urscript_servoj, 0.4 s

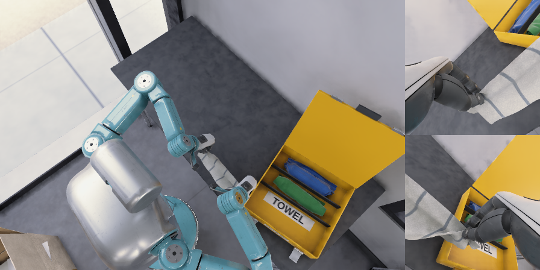R joints 86 60 -61 140 63 -95 69, 429 -209 223, 0 0 -100, 100 7 0, 0, tips 15 38 126, 21 52 126, 4 52 126. L joints 110 18 -88 125 66 -99 106, 419 18 222, 0 0 -100, -100 -2 0, 0, tips 17 -36 125, 21 -51 126, 3 -48 126. Torso joints 265. Base. Camera 191 -317 1339, 21 33 -92, 78 -62 -4
servoj([1.4979, 1.0399, -1.0704, 2.4434, 1.0928, -1.6529, 1.2082]) # right
rq_move(255) # right
set_thumb([0.015, 0.038, 0.126]) # right
set_index([0.021, 0.052, 0.126]) # right
set_middle([0.004, 0.052, 0.126]) # right
servoj([1.9266, 0.3090, -1.5422, 2.1738, 1.1580, -1.7325, 1.8426]) # left
rq_move(255) # left
set_thumb([0.017, -0.036, 0.125]) # left
set_index([0.021, -0.051, 0.126]) # left
set_middle([0.003, -0.048, 0.126]) # left
set_torso([0.265])
set_base([0.000, 0.000, 0.0000])

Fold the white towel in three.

servoj([1.4954, 1.0464, -1.0691, 2.4449, 1.0938, -1.6486, 1.2055]) # right
set_thumb([0.019, 0.073, 0.110]) # right
set_index([0.019, 0.028, 0.115]) # right
set_middle([0.005, 0.040, 0.120]) # right
servoj([1.9275, 0.3059, -1.5423, 2.1727, 1.1564, -1.7323, 1.8424]) # left
set_thumb([0.019, -0.067, 0.110]) # left
set_index([0.019, -0.028, 0.115]) # left
set_middle([0.005, -0.037, 0.120]) # left
set_base([-0.001, -0.005, 0.0022])
